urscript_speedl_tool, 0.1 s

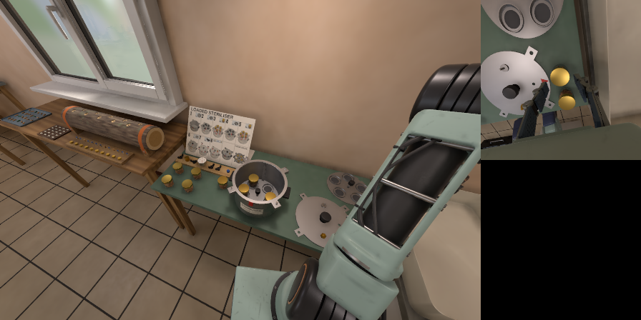R 545 620 276, 0 100 0, 94 0 -33, 64. Base. Camera 725, 0 71 70, 100 0 0

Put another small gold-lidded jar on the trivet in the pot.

speedl(in_tool([-0.001, 0.003, 0.013, 0.00, 0.00, 0.00]), a=5)
rq_move(138)
set_base([0.000, 0.000, 0.00])
